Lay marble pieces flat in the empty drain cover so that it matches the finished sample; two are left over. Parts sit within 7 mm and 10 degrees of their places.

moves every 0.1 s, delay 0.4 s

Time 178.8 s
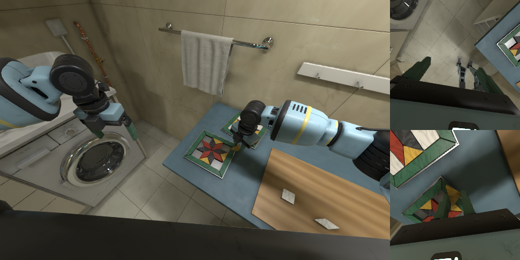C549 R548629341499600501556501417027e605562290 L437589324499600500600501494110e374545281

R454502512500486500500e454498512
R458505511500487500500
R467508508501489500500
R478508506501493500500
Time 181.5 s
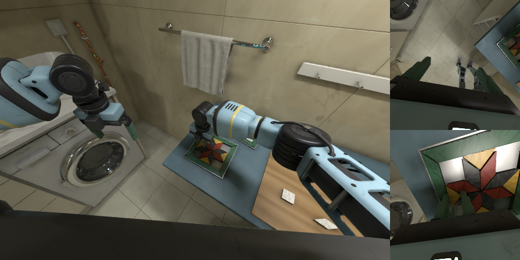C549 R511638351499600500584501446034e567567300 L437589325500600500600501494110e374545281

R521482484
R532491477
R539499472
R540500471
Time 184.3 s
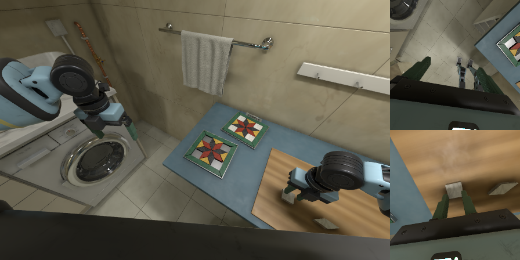C549 R594632289500600501583501444031e646552237 L437589325500600500600501494110e374545281

hold
hold
hold
hold
hold
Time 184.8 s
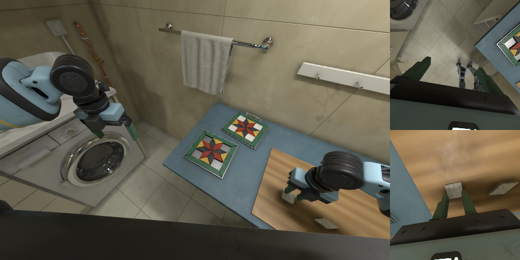C549 R594632289500600501583501444035e646552237 L437589325500600500600501494110e374545281

hold
R500503501
R500510501
R500514501
R500513500
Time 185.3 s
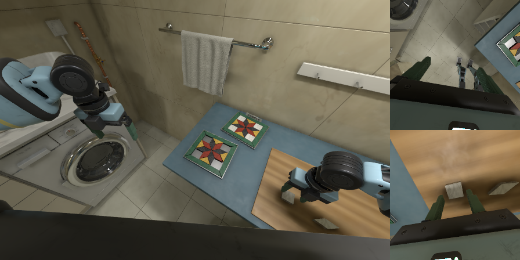C549 R594632289500600501583501444053e646552237 L437589325500600500600501494110e374545281

R500509500
R500506500
R500503500
hold
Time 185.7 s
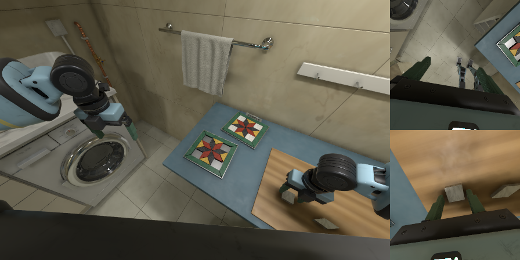C549 R594638290500600501583501444053e645554239 L437589325500600500600501494110e374545281

hold
R500500500500500500484
hold
hold
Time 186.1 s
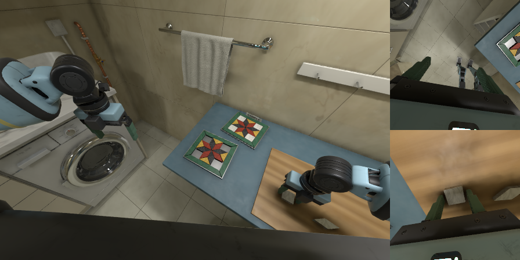C549 R594639290500600501583501444053e645555239 L437589325500600500600501494110e374545281

hold
R500499500
R500493500500500500494
R498485501
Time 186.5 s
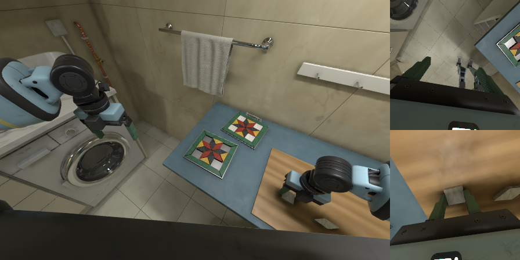C549 R594639290500600501583501444042e645555239 L437589325500600500600501494110e374545281

R491479505
R482477510
R469486516e490502533
R458496522499499500500
R455500525
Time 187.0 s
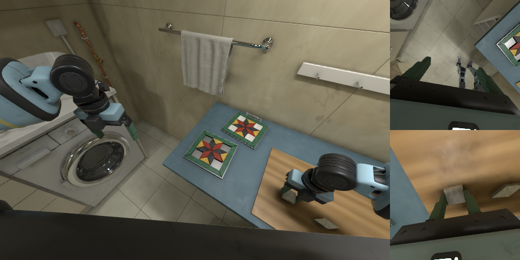C549 R591632291500600501582501443042e645554239 L437589325499600500600501494110e374545281

R454499524500499500500
R454500523501499500500
R454500524e467507542
R455500524e465505539
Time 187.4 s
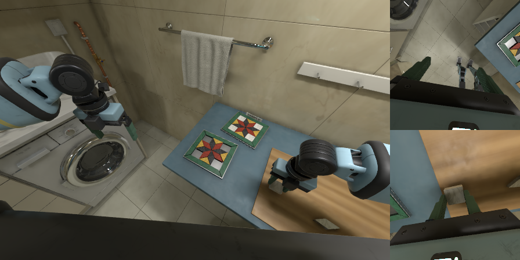C549 R576629299500600500583500444042e638556257 L437589324499600500600501494110e374545281

R455500524500499501500e463506536
R454501524e461507533
R455500524501499500500e460505530
R458502522
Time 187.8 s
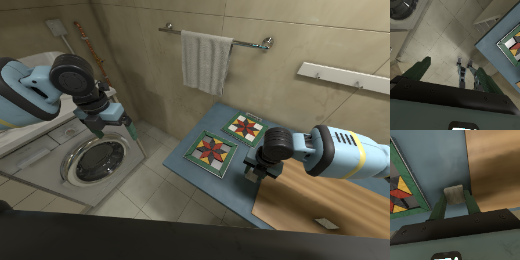C549 R556629310500600500584500445042e624560276 L437589325499600500600501494110e374545281

R463506519501499500500
R473507514
R484507509
R493504504
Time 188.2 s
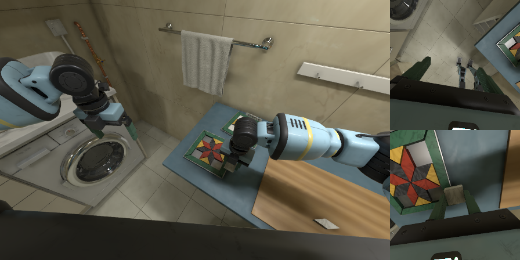C549 R534630321500600500584500446042e606563289 L437589324499600500600501494110e374545281

hold
R500500500
hold
hold
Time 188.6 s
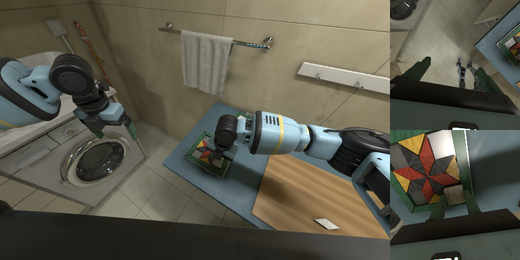C549 R528632324500600501585500447042e598565293 L437589324499600500600501494110e374545281

R500505499
R500509499
R500509500
R500507501
R500506500
R500506500
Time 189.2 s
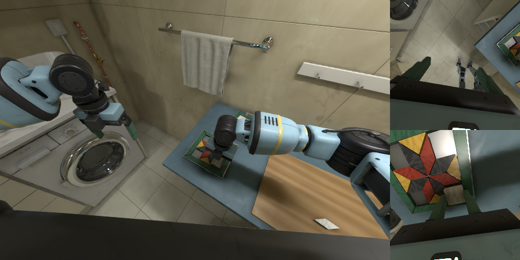C549 R528634324500600500585500447042e598566293 L437589324500600500600500494110e374545281

R500505501
R500504500
hold
R500500500
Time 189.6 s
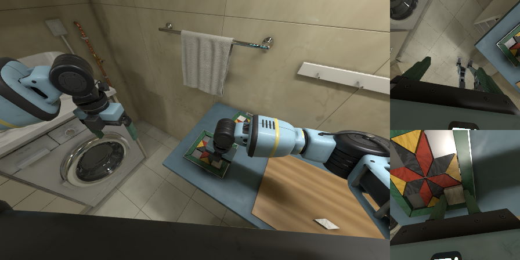C549 R528638324500600501585501447042e597568293 L437589324500600500600501494110e374545281

hold
hold
R500500500500500500510
R500500500500500500503
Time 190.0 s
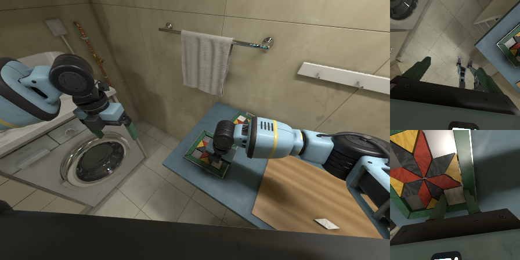C549 R528639324500600501585501447042e597568293 L437589324500600500600500494110e374545281

R500496500
R500490500
R504483498500501500500e507488500
R512478492500504500500e516486497
R524481486500508500500e527489489
R536491478499511501500e537495480
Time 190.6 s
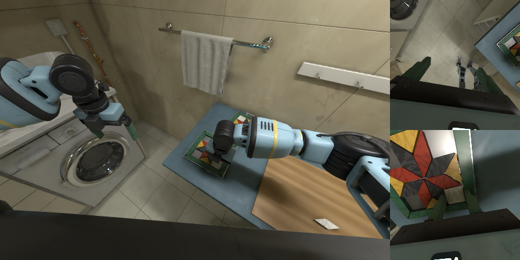C549 R528637324500600501585501447045e597567293 L437589324500600500600501494110e374545281

R542498474500513500500e542496474
R544501472499514500500e540498471
R543500474499514500500e540496467
R544500474500514500500e538495464
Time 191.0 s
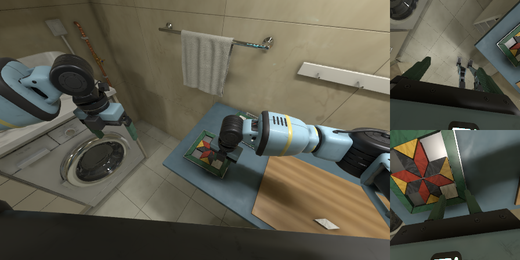C549 R535630320499600501580501440045e609563288 L437589325500600500600500494110e374545281

R543500473500514500500e535494461
R543500473500514500500e533493458
R544500474500514499500e530490456
R544501473499514499500
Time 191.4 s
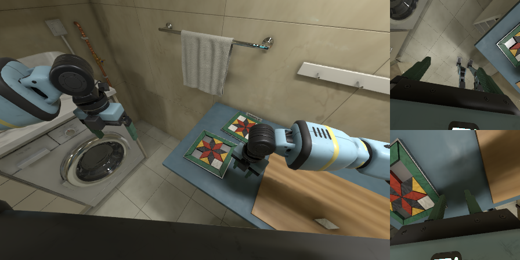C549 R557629307499600501563501423045e626561273 L437589324500600500600500494110e374545281

R543499473499514500500
R543500473500514500500
R544500474500514500500
R544500473500514500500
